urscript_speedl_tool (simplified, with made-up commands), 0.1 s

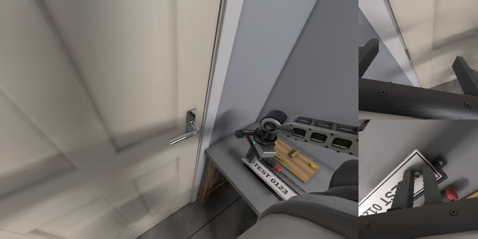R 303 492 312, 1 100 0, 0 0 100, 15. L -480 39 -115, -23 54 81, 96 28 8, 110. Base. Head -26 41. Camera 1365, 0 66 75, 100 0 0

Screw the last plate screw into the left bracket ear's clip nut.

right: speedl(in_tool([0.000, 0.000, 0.000, 0.01, -0.02, -2.07]), a=5)
right: rq_move(221)
left: speedl(in_tool([0.000, 0.000, 0.000, 0.00, 0.00, 0.00]), a=5)
left: rq_move(0)
set_base([0.000, 0.000, 0.00])
set_head([0.00, 0.00])
